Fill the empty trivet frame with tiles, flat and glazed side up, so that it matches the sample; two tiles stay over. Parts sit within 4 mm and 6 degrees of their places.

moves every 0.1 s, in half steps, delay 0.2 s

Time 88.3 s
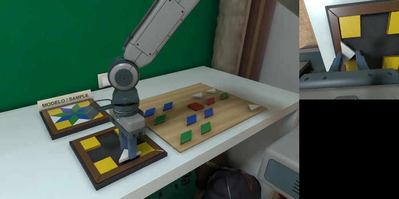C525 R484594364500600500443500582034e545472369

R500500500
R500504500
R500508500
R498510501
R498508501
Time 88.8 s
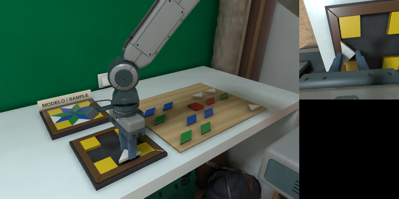C525 R484594364500600500443500582034e545472369

R500508500
R502508499
R500508500
R501506502
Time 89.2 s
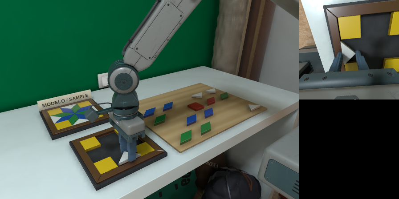C525 R484596364500600500443500582034e544473369

hold
hold
hold
R500500500500500500506
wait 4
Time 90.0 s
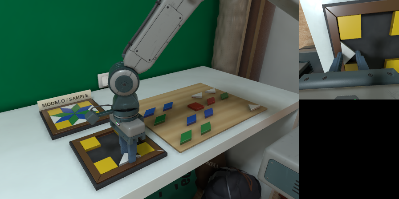C525 R484597364500600500443500582034e543474369

hold
hold
hold
R500486500
R502472503
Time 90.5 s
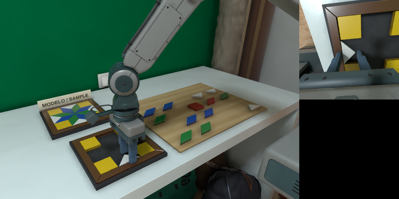C525 R484597364500600500443500582040e543474369

R516456520
R529446543
R550456573
R566476596
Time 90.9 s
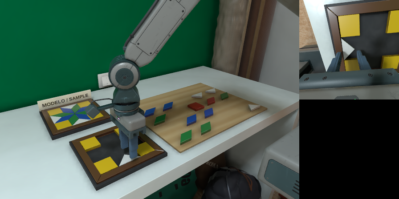C525 R486590367500600500443500582040e549468371

R575492609
R576498611500500500505
R577500610
R577500610
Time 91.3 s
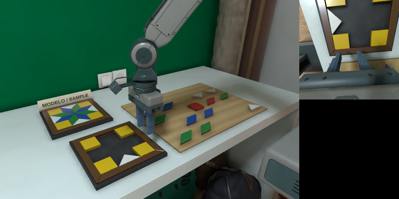C525 R500586387500600500443500582040e561462383

R576500611
R576500611
R576500611
R579500611
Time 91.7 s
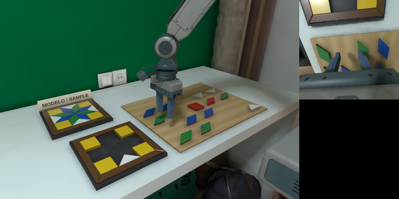C525 R516586411500600500443500582045e572460395

R579500611
R577500610
R575500609499500498500
R572500606
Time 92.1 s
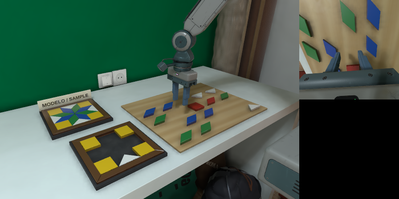C525 R532586435500600500443500582045e585462406

R569500599
R563502588
R553504576
R544506565
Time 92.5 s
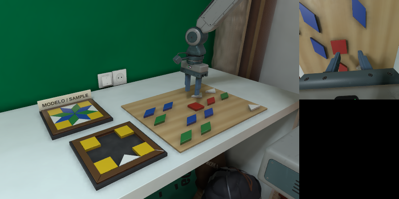C525 R547586457500600499443501582045e595467415

R534510552
R526514538
R515514522
R509512511
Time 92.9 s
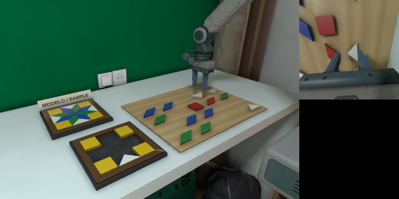C525 R556587471500600499443500582045e600472420

hold
hold
hold
hold
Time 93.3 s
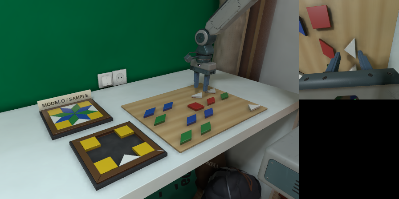C525 R558590473500600500443500582045e600474421

hold
R499500498
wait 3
R498510501
R498518501
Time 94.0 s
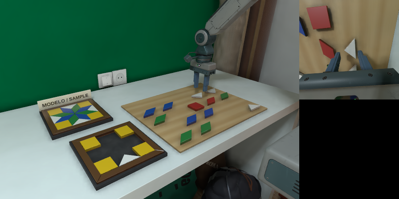C525 R557589472500600500443500582045e600474421

R498526501500498500500
R498530501
R500528500
R500522500500500500497
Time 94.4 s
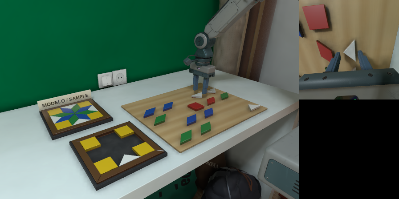C525 R557595473500600500442500582045e599477423

R500514500
R500510500500500500497
hold
R500500500500500500497
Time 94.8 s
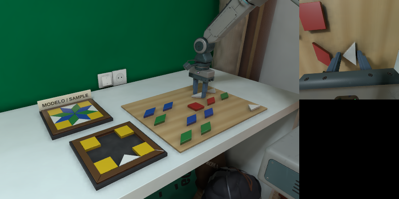C525 R557598473500600500442500582039e598479424

hold
R500500500500500500497
hold
R500500500500500500497
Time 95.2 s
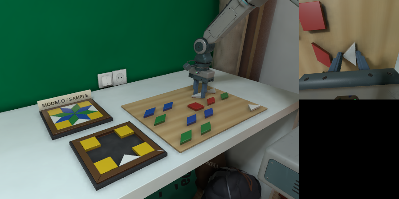C525 R557598473500600500442500582034e598479424

R500498500
R500486500
R495474497500500500497
R474464477
R448464454
